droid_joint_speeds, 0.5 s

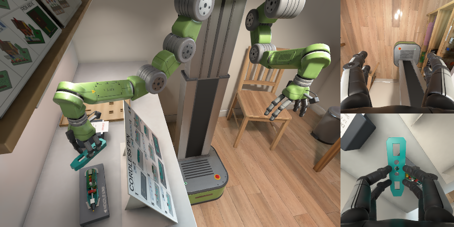R joints 64 20 22 62 133 131 21, 306 -649 139, 0 0 -100, 67 74 0, 22, tips 19 -18 147, 18 20 147, -18 19 147, -18 -21 147. L joints -5 -55 85 86 111 158 -153, 348 172 239, 0 0 -100, 0 -100 0, 126, tips 18 74 147, 18 -74 147, -18 -74 147, -18 74 147. Torso joints 824. Base. Camera 847 -484 734, -75 21 -63, 24 97 5

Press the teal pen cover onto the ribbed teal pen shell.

[-0.23, 0.32, -0.18, -0.36, 0.22, -0.36, -0.68, 0.94, 0.000, 0.000, 0.000, 0.000, 0.000, 0.000, 0.000, 0.000, 0.000, 0.000, 0.000, 0.000, 0.00, 0.00, 0.00, 0.00, 0.00, 0.00, 0.00, 0.00, 0.000, 0.000, 0.000, 0.000, 0.000, 0.000, 0.000, 0.000, 0.000, 0.000, 0.000, 0.000, 0.000, 0.000, 0.000, 0.000]
